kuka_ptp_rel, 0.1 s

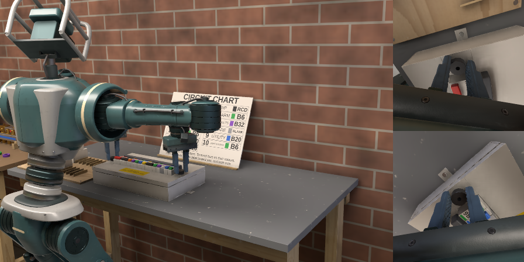R joints 97 80 -105 136 -95 83 -6, 306 -292 79, 0 0 -100, -89 46 0, 25. L joints 99 25 -105 125 -90 76 -19, 309 50 77, -1 0 -100, 88 -47 0, 24. Torso joints 412. Base. Camera -883 -1242 569, 78 58 -23, 59 -81 -3

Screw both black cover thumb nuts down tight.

R: PTP_REL {A1 -0.20, A2 0.10, A3 0.18, A4 0.00, A5 -0.03, A6 0.03, A7 -1.20}
R: GRIP(39.7)
L: PTP_REL {A1 -0.05, A2 0.00, A3 0.03, A4 0.06, A5 -0.09, A6 0.06, A7 1.21}
L: GRIP(39.4)
